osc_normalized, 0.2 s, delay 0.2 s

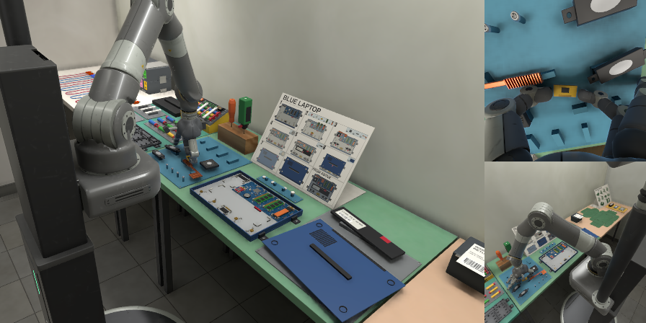R 489 332 3, 0 1 -100, 29 96 1, 42, tips 0 -34 157, 30 125 157, 0 31 159, -30 123 159. Base. Camera -225 -868 737, 56 68 -47, 79 -61 5

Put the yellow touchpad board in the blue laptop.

[0.000, 0.000, 0.000, 0.000, 0.000, 0.000, 0.75, 0.000, 0.008, -0.002, 0.000, -0.006, 0.006, 0.000, -0.020, -0.008, 0.000, 0.000, 0.000, 0.000, 0.000, 0.000]
